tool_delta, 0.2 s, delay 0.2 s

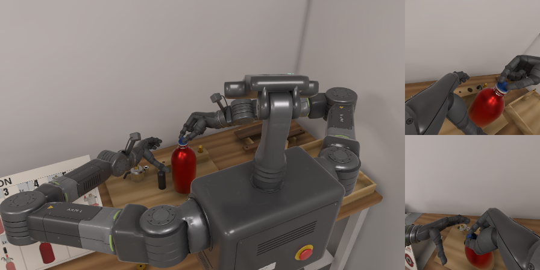R -56 763 978, -68 63 -37, -43 6 90, 3, tips 15 32 124, 16 55 126, 7 45 63, -10 43 56, -22 42 51. L -122 828 956, 80 56 22, 27 0 -96, 96, tips 15 26 115, 21 -120 115, 4 -120 117, -13 -121 113, -28 -117 92. Base. Camera 1002, 1 61 79, 100 -1 0

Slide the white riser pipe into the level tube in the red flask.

R500500500500500500505t500496500i500504500m500499501r500500500l500500500 L500500500t500500499i500500500m500500501r500500500l500500500 B500500500
